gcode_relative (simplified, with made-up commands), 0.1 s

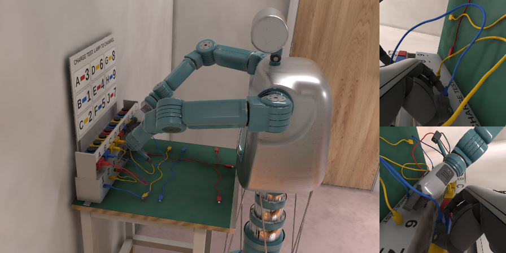R 609 -55 145, 64 9 -76, 3 99 14, 4, tips 16 33 106, 18 59 108, 6 45 63. L 604 -2 50, 56 -9 -82, 5 100 -7, 3, tips 17 -34 107, 18 -59 108, 6 -45 63. Base. Camera 155 1277 847, 13 -89 -43, -98 -17 5

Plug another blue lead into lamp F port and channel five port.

T1 G91 G1 X0.0 Y0.0 Z0.0 A0.0 B0.0 C0.0 S0.1
T2 G91 G1 X0.0 Y0.0 Z0.0 A0.0 B0.0 C0.0 S0.0
